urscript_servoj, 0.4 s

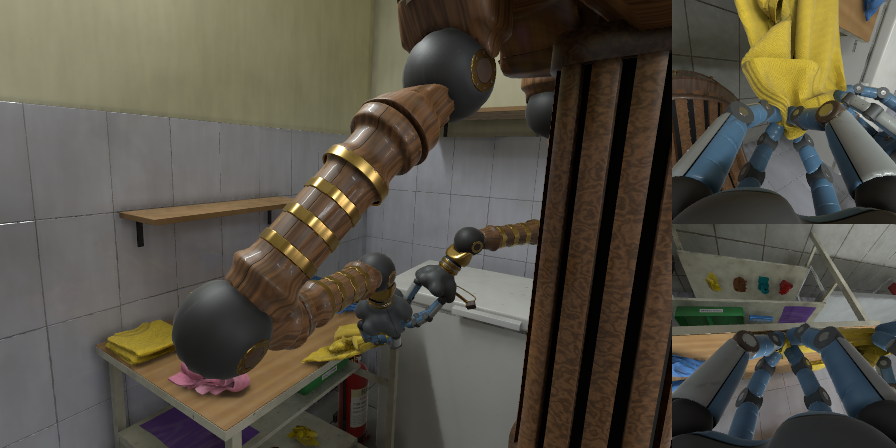R joints 98 58 -147 137 16 -53 -2, 388 -151 128, 39 38 -83, 29 81 51, 2, tips 0 -9 179, 15 1 180, 0 12 179, -15 0 179. L joints 80 51 -147 136 -166 52 56, 347 -2 139, 28 -56 -78, 83 -27 49, 4, tips 0 12 177, 13 0 177, 0 -11 179, -15 1 179. Torso joints 528. Base. Camera -221 764 592, 70 -70 -17, -70 -71 3
servoj([1.7078, 1.0168, -2.5630, 2.3988, 0.2872, -0.9191, -0.0288]) # right
rq_move(253) # right
set_thumb([0.000, -0.009, 0.179]) # right
set_index([0.015, 0.001, 0.180]) # right
set_middle([0.000, 0.012, 0.179]) # right
set_ring([-0.015, 0.000, 0.179]) # right
servoj([1.4010, 0.8871, -2.5640, 2.3730, -2.8943, 0.9144, 0.9734]) # left
rq_move(250) # left
set_thumb([0.000, 0.012, 0.177]) # left
set_index([0.013, 0.000, 0.177]) # left
set_middle([0.000, -0.011, 0.179]) # left
set_ring([-0.015, 0.001, 0.179]) # left
set_torso([0.528])
set_base([0.000, 0.000, 0.0000])

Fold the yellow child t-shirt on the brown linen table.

servoj([1.7092, 1.0270, -2.5678, 2.4115, 0.2963, -0.9242, -0.0284]) # right
rq_move(255) # right
set_thumb([0.000, 0.017, 0.161]) # right
set_index([-0.021, 0.000, 0.153]) # right
set_middle([0.000, -0.022, 0.153]) # right
set_ring([0.020, 0.000, 0.154]) # right
servoj([1.4038, 0.8949, -2.5682, 2.3826, -2.8906, 0.9175, 0.9743]) # left
rq_move(255) # left
set_thumb([0.000, -0.008, 0.163]) # left
set_index([-0.018, 0.000, 0.153]) # left
set_middle([0.000, 0.025, 0.151]) # left
set_ring([0.018, 0.000, 0.153]) # left
set_base([0.006, 0.030, -0.0432])
